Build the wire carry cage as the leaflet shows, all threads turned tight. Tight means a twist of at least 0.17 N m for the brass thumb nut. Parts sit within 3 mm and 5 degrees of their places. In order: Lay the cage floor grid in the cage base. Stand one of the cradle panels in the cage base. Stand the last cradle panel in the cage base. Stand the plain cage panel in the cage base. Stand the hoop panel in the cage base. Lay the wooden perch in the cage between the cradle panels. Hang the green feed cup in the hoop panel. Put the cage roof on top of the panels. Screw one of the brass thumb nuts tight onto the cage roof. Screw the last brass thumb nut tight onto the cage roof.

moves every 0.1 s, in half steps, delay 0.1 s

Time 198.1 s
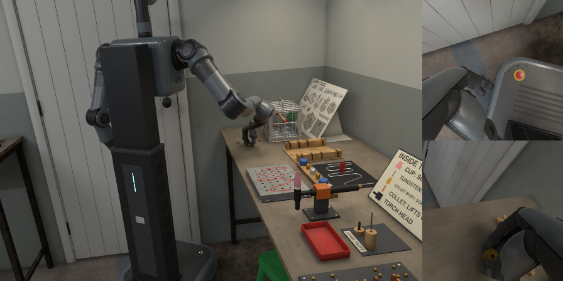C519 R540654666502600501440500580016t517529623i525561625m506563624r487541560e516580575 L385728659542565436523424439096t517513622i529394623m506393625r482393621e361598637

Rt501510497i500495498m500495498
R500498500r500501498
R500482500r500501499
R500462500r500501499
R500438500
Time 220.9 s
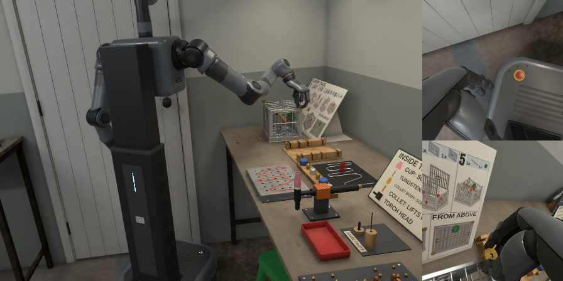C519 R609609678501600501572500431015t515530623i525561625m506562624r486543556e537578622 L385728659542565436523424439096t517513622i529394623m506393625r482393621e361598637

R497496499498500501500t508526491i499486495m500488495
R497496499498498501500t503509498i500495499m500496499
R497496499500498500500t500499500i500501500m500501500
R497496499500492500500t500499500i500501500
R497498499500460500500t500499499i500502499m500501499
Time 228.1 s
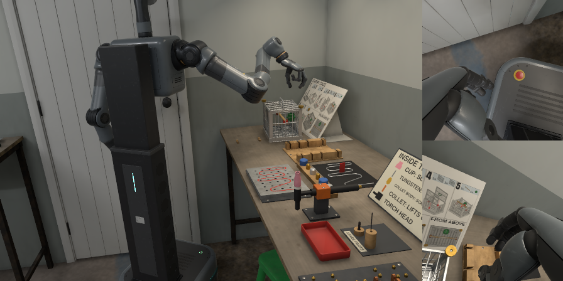C519 R599581669501600500591499459034t517521623i526572624m506572624r487540567e540572605 L385728659542565436523424439096t517513622i529394623m506393625r482393621e361598637

hold
hold
hold
hold
hold
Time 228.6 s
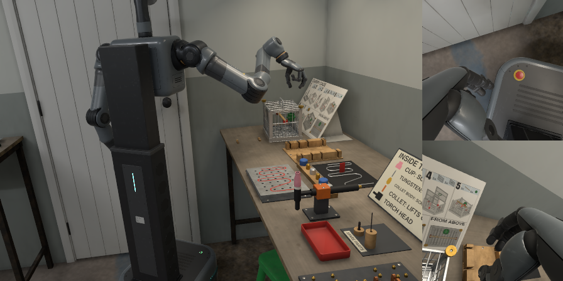C519 R599582669501600500591499459034t517521623i526572624m506572624r487540567e540572605 L385728659542565436523424439096t517513622i529394623m506393625r482393621e361598637

hold
hold
hold
hold
hold
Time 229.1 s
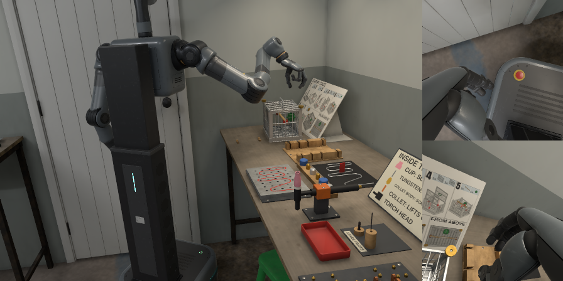C519 R599582669501600500591499459034t517521623i526572624m506572624r487540567e540572605 L385728659542565436523424439096t517513622i529394623m506393625r482393621e361598637

done
